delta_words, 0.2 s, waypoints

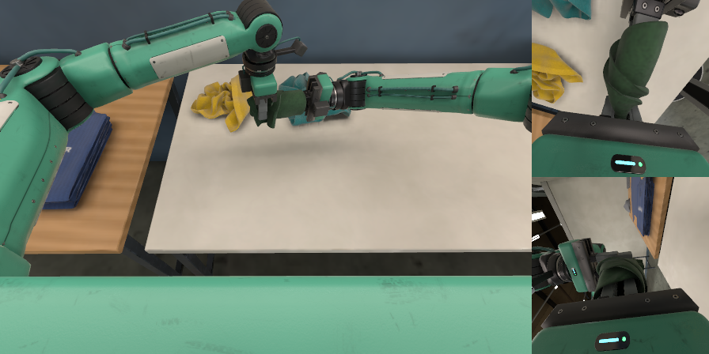R 33 436 487, -97 0 -22, -1 100 6, 12. L -12 451 481, 1 100 0, 23 0 -97, 16. Base. Head 0 57. Camera 663, 0 84 54, 100 0 0

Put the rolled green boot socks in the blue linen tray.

R right 9 away 1 tipaway 1 open 2 L left 2 up 1 tipaway 0 close 5 B500500500
